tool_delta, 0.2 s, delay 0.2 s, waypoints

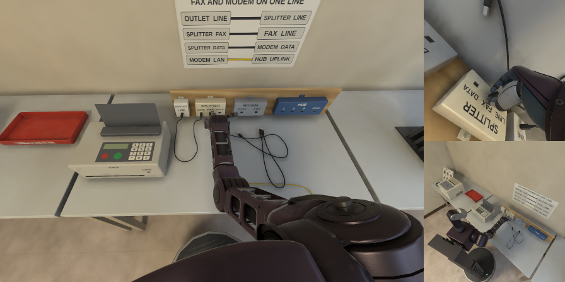R 1 593 563, -19 14 97, 0 99 -14, 4, tips 12 28 104, 14 52 105, 5 36 56, -9 35 51, -18 33 47. Base. Head -19 55. Camera 655, 0 82 57, 100 0 0

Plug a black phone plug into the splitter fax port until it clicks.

R500500500500501500512t501492501i499507501m500501508r500500503l500500504 B500500500
